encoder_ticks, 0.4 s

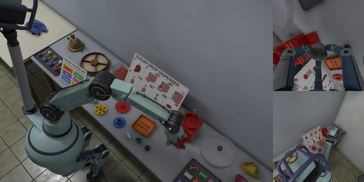R joints 65 38 69 23 65 159, 303 -543 129, 20 1 -98, -60 79 -12, 43, tips 0 -29 147, 26 14 146, -25 14 146. Torso joints 180. Base. Camera -263 -798 1324, 44 41 -80, 69 -72 1
2785,2485,2835,2309,2785,3860,43,0,-29,147,26,14,146,-25,14,146,180,0,0,2048

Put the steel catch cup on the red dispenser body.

2768,2520,2830,2319,2740,3940,28,0,-24,144,22,11,144,-20,11,144,180,0,0,2048
